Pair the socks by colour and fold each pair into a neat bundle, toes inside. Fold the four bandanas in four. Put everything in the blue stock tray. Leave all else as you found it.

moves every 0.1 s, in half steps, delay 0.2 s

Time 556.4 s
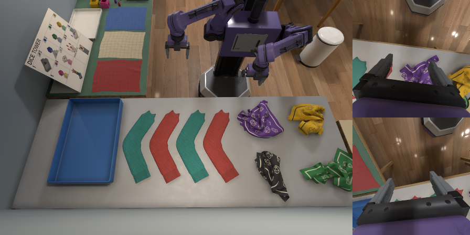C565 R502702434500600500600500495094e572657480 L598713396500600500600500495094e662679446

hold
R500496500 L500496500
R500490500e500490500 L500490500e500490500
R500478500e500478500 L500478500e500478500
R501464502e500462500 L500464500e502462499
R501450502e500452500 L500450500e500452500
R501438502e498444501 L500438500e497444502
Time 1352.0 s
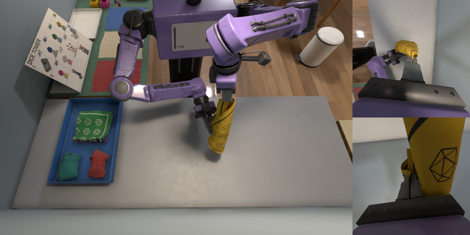C565 R540697321529521407595500530010e444666357 L541631325522597487480491402002e595602379

hold
hold
hold
hold
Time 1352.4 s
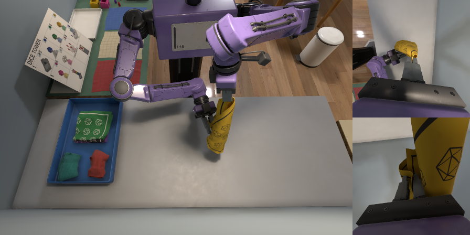C565 R540697321529521407595500530015e444666357 L541631325522597487480491402002e595602379

hold
hold
hold
hold
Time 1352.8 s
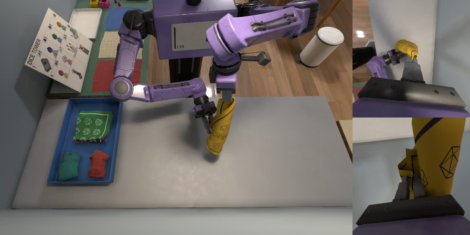C565 R540697321529521407595500530015e444666357 L541631325522597487480491402002e595602379

hold
hold
R501498502500500500496
hold
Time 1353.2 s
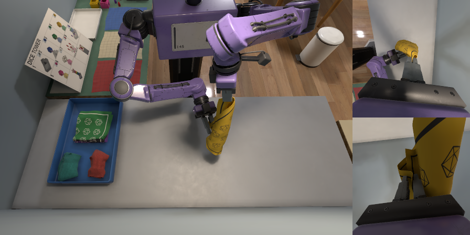C565 R540697321529521407595500530015e444666357 L541631325522597487480491402002e595602379

hold
R500500500
R500500500500500500497
hold
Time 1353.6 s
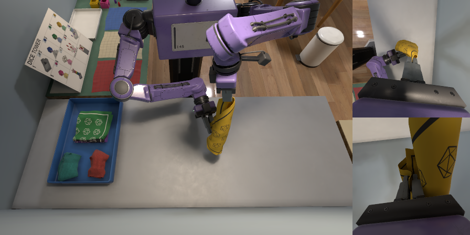C565 R540697321529521407595500530011e444666357 L541631325522597487480491402002e595602379

R500500500500500500497
hold
hold
hold
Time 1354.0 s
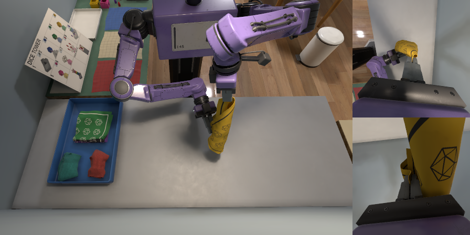C565 R540697321529521407595500530006e444666357 L541631325522597487480491402002e595602379

hold
hold
hold
hold
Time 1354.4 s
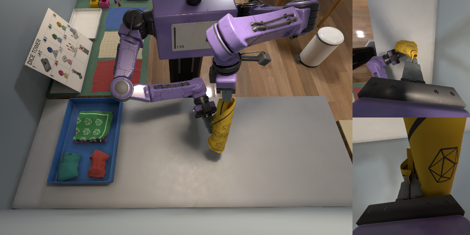C565 R540697321529521407595500530006e444666357 L541631325522597487480491402002e595602379

hold
hold
hold
hold
